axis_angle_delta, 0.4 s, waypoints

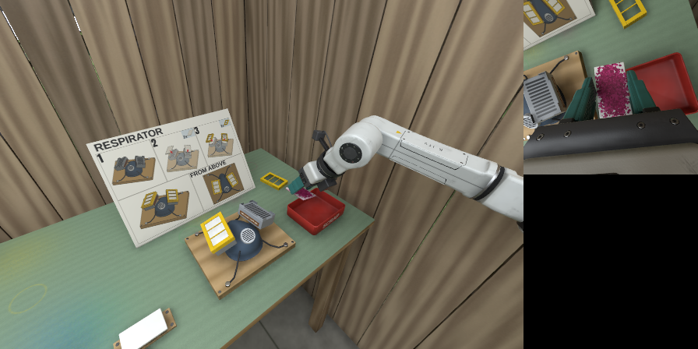R 753 -329 127, 57 -7 -82, -30 -95 -12, 47. Base. Camera 500 129 527, 54 -61 -57, -75 -66 0

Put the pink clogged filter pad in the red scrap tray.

position: -2.7 -6.1 -3.3; rotation: -0.62 0.14 -0.77 11.5; gripper: 4.3
base: 0.0 0.0 0.0
